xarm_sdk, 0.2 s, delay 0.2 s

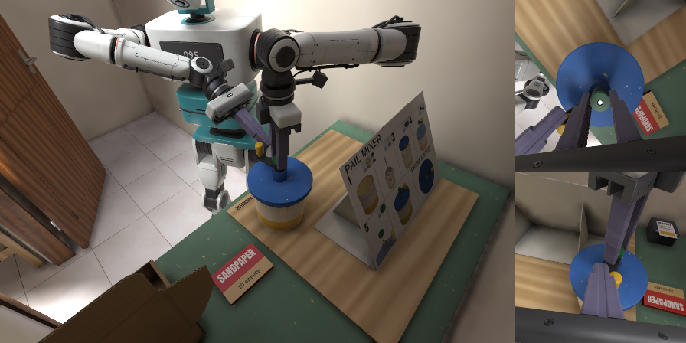R 305 270 236, 31 79 -53, 93 -37 0, 0. L 352 317 228, 0 0 -100, 80 60 0, 29. Camera 810 449 657, -66 -28 -70, -32 94 -7
right.set_servo_cartesian([304.7, 270.0, 235.6, -179.9, -57.9, 68.2])
right.set_gripper_position(0)
left.set_servo_cartesian([351.7, 317.5, 227.5, 180.0, 0.1, 126.8])
left.set_gripper_position(190)

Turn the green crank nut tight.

right.set_servo_cartesian([304.7, 270.0, 235.5, -180.0, -57.9, 68.2])
right.set_gripper_position(2)
left.set_servo_cartesian([351.6, 317.5, 227.6, 179.9, 0.0, 75.5])
left.set_gripper_position(0)
